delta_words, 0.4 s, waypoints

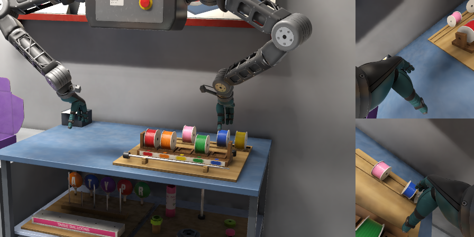R 198 407 1672, 1 100 0, 28 0 96, 96, tips 15 -12 123, 21 106 124, 4 106 125, -13 107 122. L -389 410 1637, 0 100 1, -30 1 -95, 96, tips 15 12 123, 21 -106 124, 4 -106 125, -13 -107 122. Base. Camera 544, 1 23 97, 100 -3 0

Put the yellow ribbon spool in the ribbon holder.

R right 87 down 20 away 74 cw 1i500500500m500499500r500499500 L right 0 B500500500
